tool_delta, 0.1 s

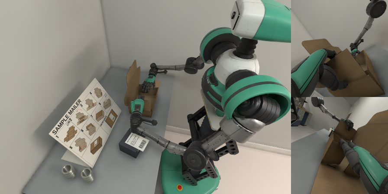R 56 863 950, -6 83 -55, -33 -54 -78, 29, tips 56 104 74, 26 143 97, 5 153 102, -18 145 97, -39 122 86. L -13 754 716, 5 70 72, -4 72 -69, 58, tips 15 -10 124, 24 -85 125, 6 -82 125, -10 -41 60, -21 -40 54. Base. Camera 878, 1 69 72, 100 -2 0

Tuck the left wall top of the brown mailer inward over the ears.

R501496506501502502501t501499501i500500500m500500500r500500500l500498503 L496505482500500500502t500503500i500499500m500497500r500501506l500501505 B500500500
